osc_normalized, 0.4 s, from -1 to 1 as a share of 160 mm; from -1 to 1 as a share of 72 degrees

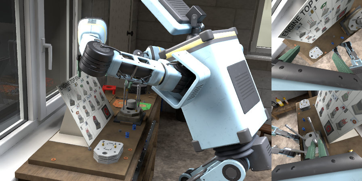R 512 -36 190, -24 67 -71, 94 34 0, 11. L 439 328 341, -1 0 -100, -51 -86 1, 110. Base. Camera -434 1259 665, 54 -79 -29, -81 -58 7

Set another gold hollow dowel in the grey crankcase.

[0.002, 0.001, -0.378, 0.000, 0.000, 0.000, 1.00, 0.000, 0.000, 0.000, 0.000, 0.000, 0.000, -1.00, 0.000, 0.000, 0.000]
